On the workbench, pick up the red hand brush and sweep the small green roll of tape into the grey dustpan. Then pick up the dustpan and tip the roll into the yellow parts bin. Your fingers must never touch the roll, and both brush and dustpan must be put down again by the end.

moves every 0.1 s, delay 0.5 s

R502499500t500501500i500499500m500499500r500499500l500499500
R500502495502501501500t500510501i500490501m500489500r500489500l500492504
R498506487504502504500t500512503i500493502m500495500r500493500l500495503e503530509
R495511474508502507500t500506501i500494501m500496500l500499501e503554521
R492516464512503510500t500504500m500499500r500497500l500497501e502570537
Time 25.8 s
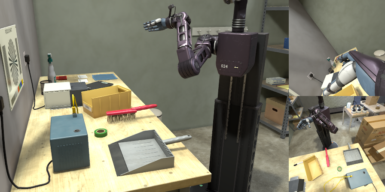C518 R501517611404523488487500599081t513490603i518589604m503590605r489590602l476588586e551564555

R490521456515502512500t501517500i500491500m500495500e502572549
R490524453516500513500t500500499i500499499m500496500l500498501e506566552
R493525455515495513500t500509500i500496500m500496500e514550544
R496525457515491512500t500492499i500503499m500499500l501499501e521539536
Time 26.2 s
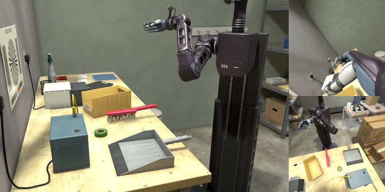C518 R500519607402520491490494599070t513499606i518581606m503583605r489582602l476583588e552575559

R499525461514488510500l501499500e519533535
R500524465513486509500m500501500e509527540
R501524468513485508500e504523542
R502524471513485508500i500501500e507519539
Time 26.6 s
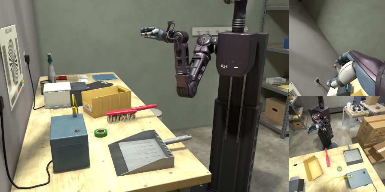C518 R496527591400506495494475597058t513507605i518576606m503579605r490579602l476581590e553595573

R504523472512485507500e511516534
R506522473512484507500e509513534
R507522474513484507500
R507523475513484507500
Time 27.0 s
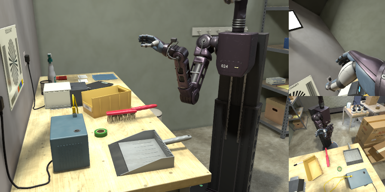C518 R495536576402495479483456588064t513501605i518578605m503578605r490579602l477579590e560609588

R507523476513484506500
R508522477512485506500
R509522477512485506500
R509522477513484506500
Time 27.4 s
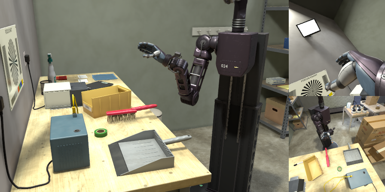C518 R497546564410491458471440575065t513501605i518579605m503579605r490579602l477580590e563615602

R508522478513484506500
R509522479513484506500
R509522479513484506500
R510521479513484506500
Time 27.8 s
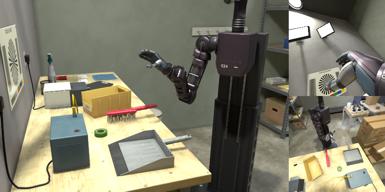C518 R500555554422492439464426556065t513501605i518579605m503579605r490579602l477580590e562618616

R510521480513484505500
R510521480513484505500
R510521481513484505500
R510521480513484506500
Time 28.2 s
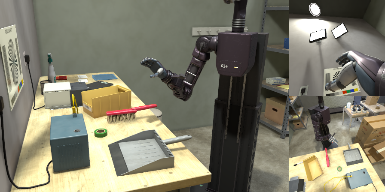C518 R504564545437498422461415534065t513501605i518579605m503579605r490579602l477580590e558616627

R510521481513485505500
R510521480514485505500
R511520481514485505500
R511520481514484505500
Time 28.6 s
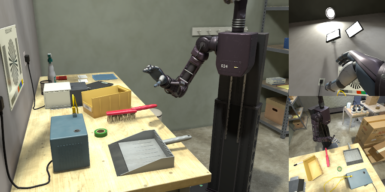C518 R508573537455509411463408510065t513501605i518579605m503579605r490579602l477580590e552613634

R511520482514484505500
R511520481514485505500
R511520481514486505500
R511520481515486505500
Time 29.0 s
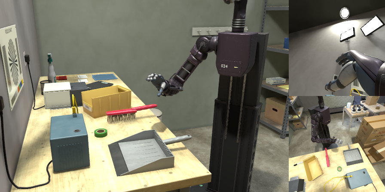C518 R512582529473523406470406486065t513501605i518579605m503579605r490579602l477580590e545609637

R512520482516486504500
R511521482516486505500e481486485
R511520482516487505500e486490481
R513520481516488505500
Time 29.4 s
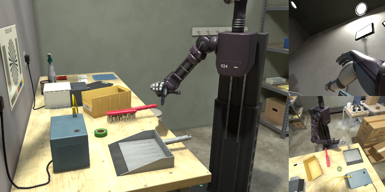C518 R517591521492541409484410460065t513501605i518579605m503579605r490579602l477580590e539605633

R512520481517489505500
R512521481518490506500
R512522480518490506500
R512524479517491506500
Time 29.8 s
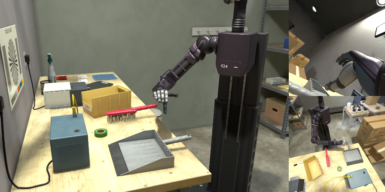C518 R522601514505559420499420440065t513501605i518579605m503579605r490579602l477580590e532600627

R510523481513493505500
R508521484509496503500
R505514490504498502500
R503507496
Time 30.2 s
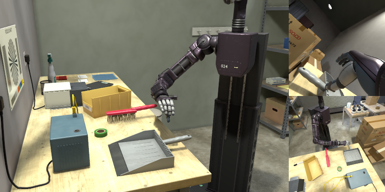C518 R526609508510575435512434426065t513501605i518579605m503579605r490579602l477580590e529597620

hold
R501499501500500500500
hold
R502501499t500505500i500494500m500495500r500495500l500491502
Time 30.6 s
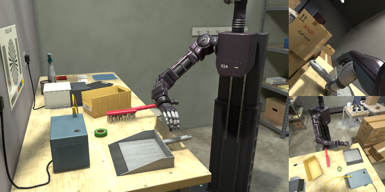C518 R530618501511585449522448417065t513501605i518579605m503579605r490579602l477580590e528595608

R503508495l500489502
R503516491i500494500m500495500r500495500l500490501
R503521488t500504500i500494500m500495500r500495500l500494500
R504522487t499504500i500494500m500495500r500495500l500494500
R504521487t500504500i500495500m500495500r500495500l500494500
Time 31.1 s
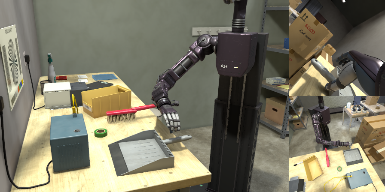C518 R529619501510586449523449417065t513501605i518579605m503579605r490579602l477580590e529595607

R503518490t500504500i500495500m500495500r500495500l500494500
R502510494t500504500i500495500m500495500r500495500l500494500
R501504498t500504500i500495500m500495500r500495500l500495500
Rt500505500i500495500m500495500r500495500l500495500
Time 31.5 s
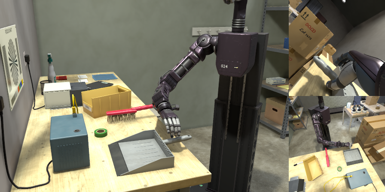C518 R530624498510586449523448417053t513506605i518571605m503573605r490573602l477567591e532597603

R501499500500500499500t500505500i500496500m500495500r500495500l500495500
R502499500t500505500i500496500m500495500r500495500l500496500
Rt500505500i500496500m500495500r500495500l500496500
Rt500505500i500496500m500495500r500495500l500496500
